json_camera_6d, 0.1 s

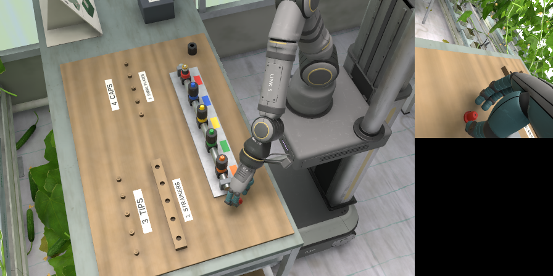R 85 156 1227, 0 57 82, -67 61 -42, 26, tips 13 19 104, 20 58 105, 5 59 105. Base. Camera 1135, 0 -57 -82
{"arm": {"position": [0.085, 0.156, 1.227], "rotation": [0.744, 0.549, -0.382, -0.668, 0.614, -0.420], "gripper": 0.026, "thumb": [0.013, 0.019, 0.104], "index": [0.020, 0.058, 0.105], "middle": [0.005, 0.059, 0.105]}, "base": [0.000, 0.000, 0.000]}

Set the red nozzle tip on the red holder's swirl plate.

{"arm": {"position": [0.085, 0.161, 1.235], "rotation": [0.744, 0.549, -0.382, -0.669, 0.613, -0.421], "gripper": 0.020, "thumb": [0.012, 0.022, 0.104], "index": [0.020, 0.053, 0.105], "middle": [0.005, 0.055, 0.105]}, "base": [0.000, 0.000, 0.000]}
